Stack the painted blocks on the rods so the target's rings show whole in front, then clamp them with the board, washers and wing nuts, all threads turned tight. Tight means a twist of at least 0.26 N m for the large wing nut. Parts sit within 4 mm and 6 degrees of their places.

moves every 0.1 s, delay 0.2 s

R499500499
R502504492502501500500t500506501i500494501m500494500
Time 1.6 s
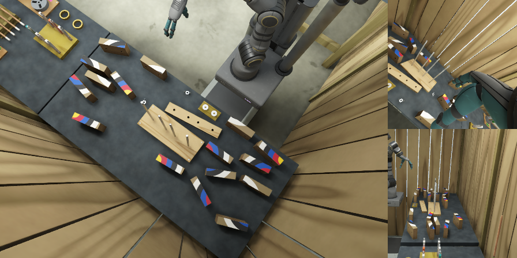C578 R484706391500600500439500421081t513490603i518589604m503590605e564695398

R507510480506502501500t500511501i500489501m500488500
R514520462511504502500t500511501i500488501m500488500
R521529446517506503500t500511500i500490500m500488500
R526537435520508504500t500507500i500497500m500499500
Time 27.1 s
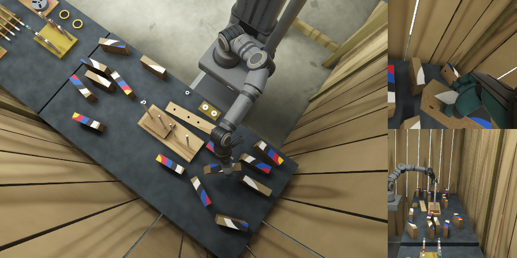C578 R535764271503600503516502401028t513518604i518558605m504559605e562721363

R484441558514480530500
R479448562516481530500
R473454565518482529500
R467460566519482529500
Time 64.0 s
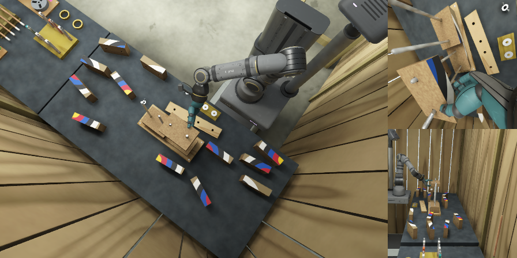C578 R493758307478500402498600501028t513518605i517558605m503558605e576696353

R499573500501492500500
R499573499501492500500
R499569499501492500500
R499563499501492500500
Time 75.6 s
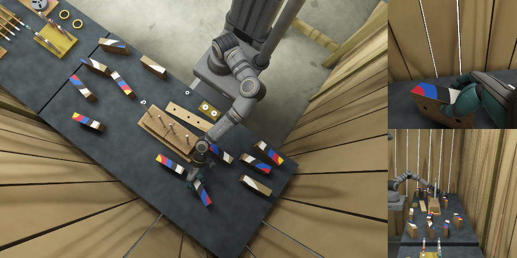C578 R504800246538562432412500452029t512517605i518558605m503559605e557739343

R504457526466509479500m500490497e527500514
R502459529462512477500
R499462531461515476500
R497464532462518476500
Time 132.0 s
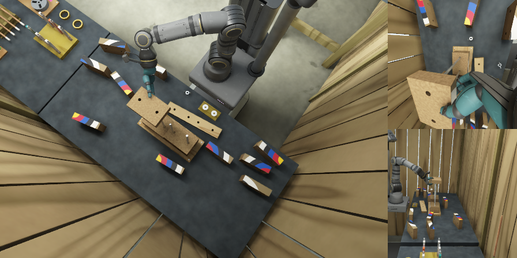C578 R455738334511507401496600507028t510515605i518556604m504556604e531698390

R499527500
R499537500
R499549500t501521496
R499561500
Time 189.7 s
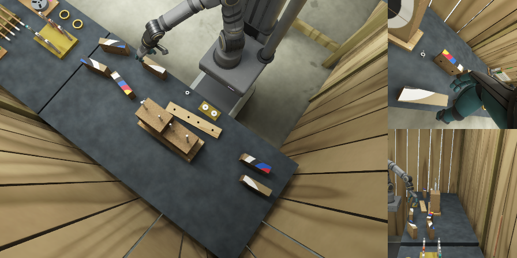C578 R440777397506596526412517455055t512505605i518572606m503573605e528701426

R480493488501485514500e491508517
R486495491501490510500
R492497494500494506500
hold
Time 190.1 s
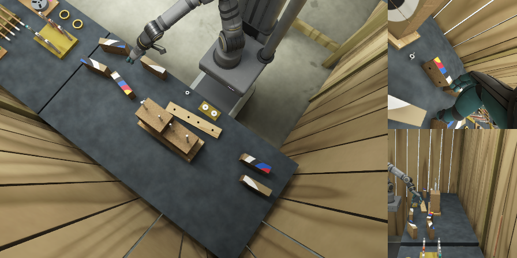C578 R430775393481595526422502437055t512505605i518572606m503573605e525704432

hold
hold
R492503494495499494500
R482507489489499488500
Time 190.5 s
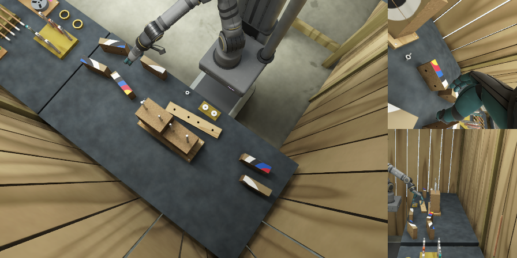C578 R429774393478594526424500436055t512505605i518572606m503573605e524704433

R467515481480499479500
R454525475473499473500
R444537470468500470500
R441548469467501472500
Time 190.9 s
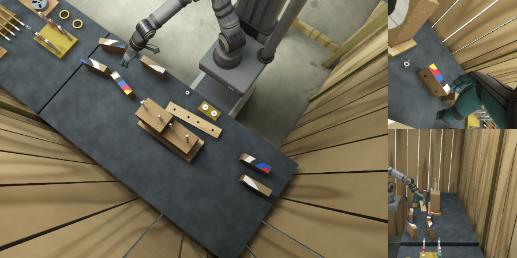C578 R420778387498600505424502435055t512505605i518572606m503573605e509714441

R450551474472502479500
R464547481480502486500
R480532490
R491517495
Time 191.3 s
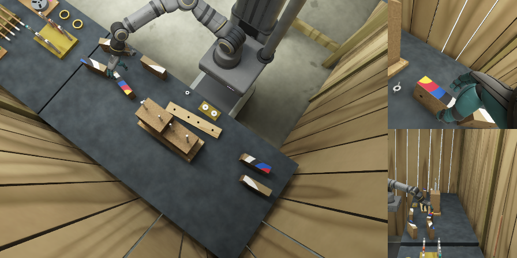C578 R407791378520596478424501435055t512505605i518572606m503573605e487740439

hold
hold
hold
hold
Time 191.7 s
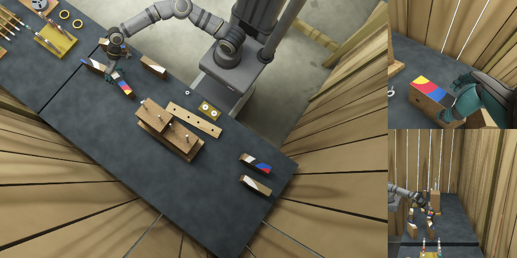C578 R405796377522594474424500435055t512505605i518572606m503573605e484744437

hold
hold
R499499500
hold
hold
R500499499
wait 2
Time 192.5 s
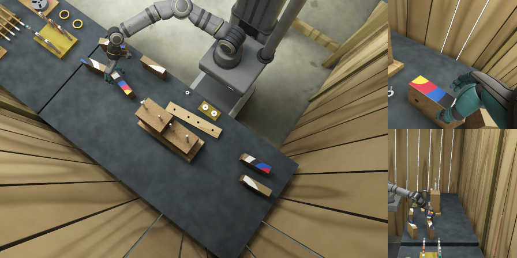C578 R404795377522594474424500435055t512505605i518572606m503573605e484744437

R501507499499500500500t500504500i500496500m500495500e499506503
R501514499e498511504
R501518499i500496500m500495500
R501517499t500503500i500496500m500495500
R500511499t500504500i500495500m500495500
Ri500495500m500495500
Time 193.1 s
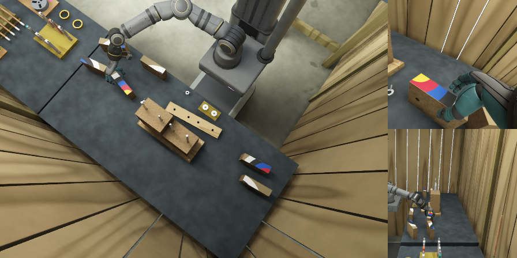C578 R405800377522594473424500435046t512509605i518568606m503567605e484747439

R500502499t500504500i500495500m500495500
Rt500504500i500494500m500495500
Rt500504500i500494500m500495500
Rt500505500i500494500m500499500
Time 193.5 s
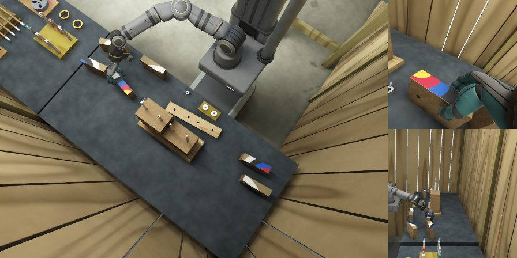C578 R405801377522594473424500435036t513513605i518562606m503561605e484748439

Rt500505500i500494500m500501500
R501499499t500505499i500497499m500499500
R503491497502498501500t501512498i500492498m500495499
R508479494504495502500t502519495i499487496m500493498
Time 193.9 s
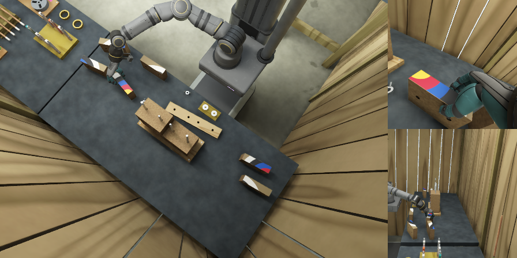C578 R405801377522594473424500435031t512516605i518558606m503560605e484748439

R519461485511488507500t502520495
R532448476518481511500t502521495i499485496m500492498
R542440470524475514500
R548439468529472516500
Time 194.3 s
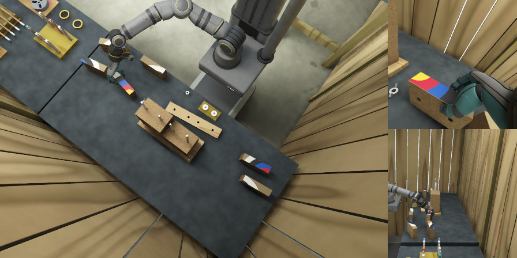C578 R409792374519597484430501429028t513517605i517558606m503558605e486740437

R549440470531471516500e524447474
R549442472533472517500e527451471
R549442474534473517500e528456469
R549443475534474518500
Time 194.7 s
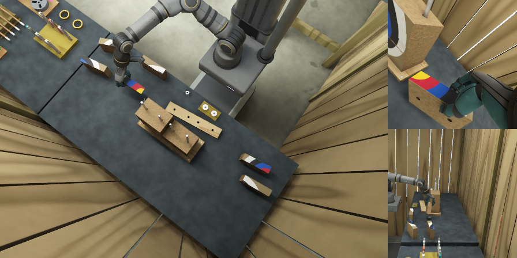C578 R425772365498597522455519413028t513517605i517557606m503558605e493723430

R549444475534475518500
R550446475534475518500
R552449473534474519500
R554453471533473519500
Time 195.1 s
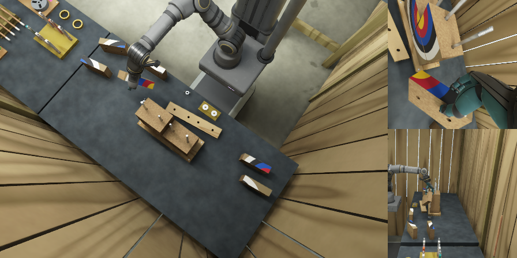C578 R437756359474583548471541413028t513517605i517557606m503558605e504710420

R555459469531472520500e536480474
R555465466529470519500
R554472464527469519500
R552478461526467518500
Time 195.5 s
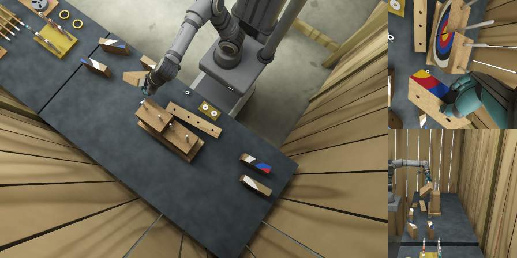C578 R453742350442555560485564425028t513517605i517557606m503558605e515703411

R550483459525465517500t500521494
R547487458524463516500e518495488
R544490458523462514500e513497492
R541492459521461513500e508498494
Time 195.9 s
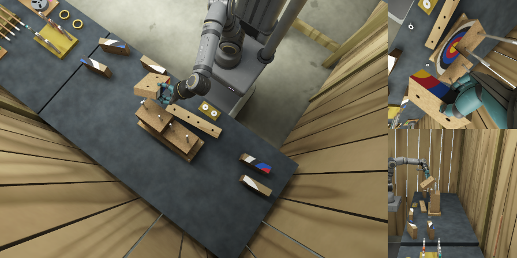C578 R468735337414527544495581442028t513517605i517557606m503558605e524700406

R538494460521461512500e504499496
R536495462521460511500
R532497464521460511500
R529497466521460511500
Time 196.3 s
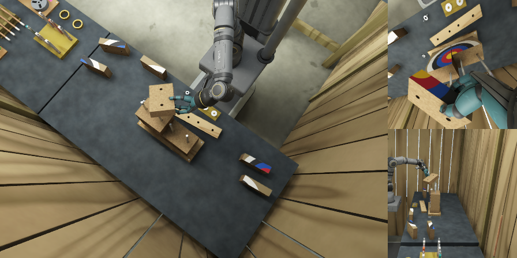C578 R480732323401508509504592462028t512517604i517557606m503558606e525700404

R525498469521460511500
R521499473520461510500
R516502479518466508500
R510504486514473507500
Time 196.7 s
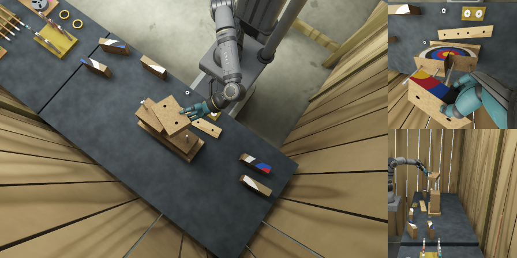C578 R490731311407499462504599489028t512517604i517557606m503558606e522701405

R505504492509483504500
hold
R500501499502497501500
hold
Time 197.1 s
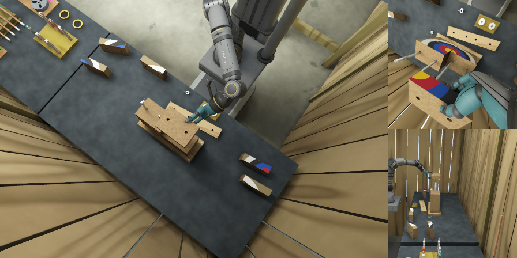C578 R492732307416500445500600500028t512517604i517557606m503558605e517702407

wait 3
R499500500
hold
hold
R499505500499501501500
R499509500498502501500
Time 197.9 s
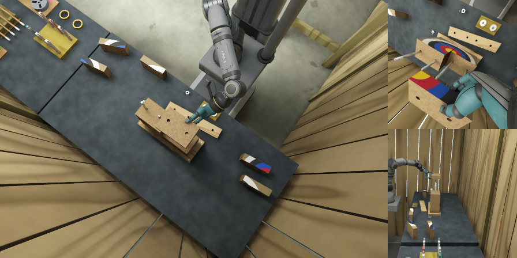C578 R492733307416500445500600500028t512517604i517557606m503558606e517702407

R500514500
R500516500499502500500
R500518500
R499520500
